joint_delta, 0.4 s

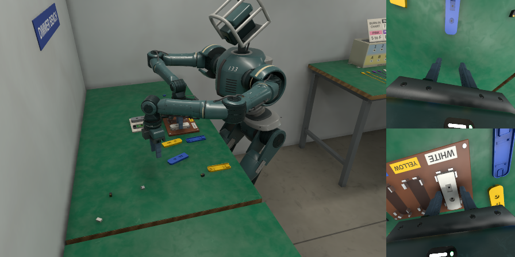R joints 94 31 -102 122 -92 80 -74, 342 -75 832, 1 0 -100, 26 97 0, 44. L joints 94 28 -92 69 -87 91 -140, 573 173 892, 0 0 -100, 1 100 0, 43. Torso joints 300. Base. Camera 906 1101 1560, -41 -76 -50, -87 49 -2

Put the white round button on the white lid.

R519514518507529516499491 B500500500
